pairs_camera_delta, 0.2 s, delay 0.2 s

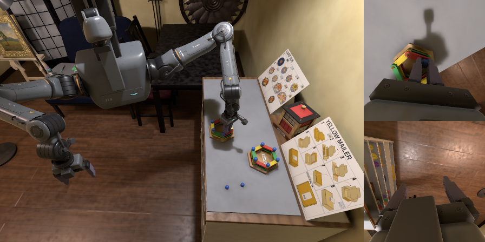R -418 230 801, 4 66 75, -96 24 -16, 94. L 266 52 1148, 4 67 74, -78 49 -39, 18. Base. Camera 1011, -4 -66 -75

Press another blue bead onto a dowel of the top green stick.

R: position x=+0 y=+0 z=+0 rotation rx=+0.0 ry=-0.1 rz=+0.1 | L: position x=+34 y=-62 z=+54 rotation rx=-0.5 ry=-10.6 rz=-11.6 grip=-18 | base forward=+0 left=+0 turn_left=+0.0
